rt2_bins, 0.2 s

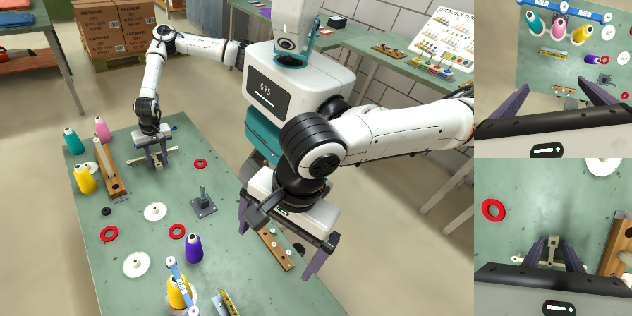R 458 -215 756, 0 0 -100, 100 -5 0, 46. L 409 390 1048, 0 0 -100, 34 -94 0, 128. Base. Camera 610 525 1499, -42 -58 -70, -84 53 6

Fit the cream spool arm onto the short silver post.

0 128 128 121 128 128 128 163 128 128 128 128 128 128 0 128 128 128
